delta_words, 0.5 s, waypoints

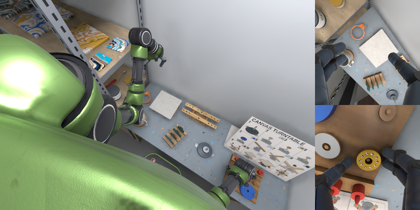R 512 952 6, 0 100 0, -99 0 13, 51, tips 0 -34 145, 12 34 147, -12 34 147. L -24 568 556, -9 98 19, 97 4 22, 74, tips 0 46 145, 12 -45 147, -12 -45 147. Base. Camera 979, 0 89 46, 100 0 0

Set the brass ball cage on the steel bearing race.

R right 0 close 16t500508500i500490500m500490500 L right 0 open 1t500500500i500500500m500500500 B500500500
